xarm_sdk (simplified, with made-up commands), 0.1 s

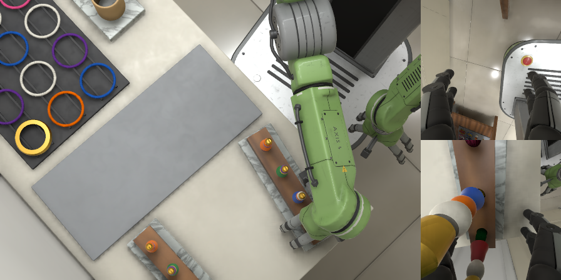R 438 186 807, 2 2 -100, -92 39 -1, 116, tips 18 -66 147, 18 66 147, -18 66 147, -18 -66 147. L 138 239 465, -2 20 -98, 0 -98 -20, 126, tips 18 74 147, 18 -74 147, -18 -74 147, -18 74 147. Base. Camera 589 38 2146, -11 -9 -99, -59 81 0
right.set_servo_cartesian([438.1, 186.0, 807.5, -179.4, 1.3, -113.0])
right.set_gripper_position(783)
right.move_thumb(18.4, -66.0, 146.9)
right.move_index(18.4, 66.1, 147.0)
right.move_middle(-18.4, 65.8, 146.9)
right.move_ring(-18.4, -65.7, 147.0)
left.set_servo_cartesian([138.4, 238.9, 464.7, -168.2, 0.9, 0.3])
left.set_gripper_position(850)
left.move_thumb(18.4, 74.0, 146.6)
left.move_index(18.4, -74.1, 146.5)
left.move_middle(-18.4, -74.1, 146.5)
left.move_ring(-18.4, 74.1, 146.5)
base.move(0.0, 0.0, 0.0)

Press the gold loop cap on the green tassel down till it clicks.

right.set_servo_cartesian([435.7, 182.9, 806.6, -180.4, 0.0, -113.0])
right.set_gripper_position(781)
right.move_thumb(18.4, -65.2, 146.9)
right.move_index(18.4, 65.5, 147.0)
right.move_middle(-18.4, 65.4, 146.8)
right.move_ring(-18.4, -65.3, 146.9)
left.set_servo_cartesian([139.4, 239.2, 464.6, -168.2, 1.0, 0.3])
base.move(-0.1, 0.3, 0.0)
